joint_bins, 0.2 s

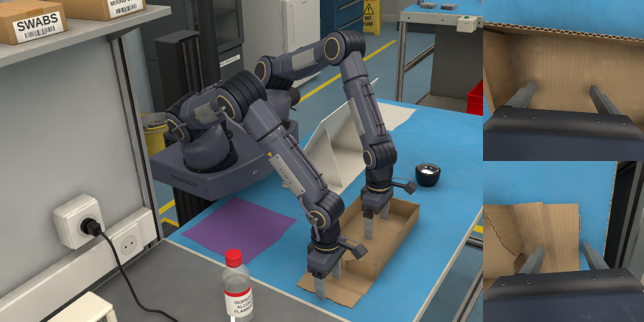R joints 10 59 -5 80 -18 39 -1, 543 -274 21, 0 6 -100, 5 -100 -6, 71. L joints -22 72 -8 76 -18 40 36, 529 17 15, 0 0 -100, 5 -100 0, 99. Torso joints 587. Base. Camera 1032 -1103 880, -59 66 -47, 77 63 -8

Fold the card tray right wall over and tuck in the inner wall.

128 128 128 128 128 128 128 164 128 128 128 128 128 128 128 230 128 128 128 128
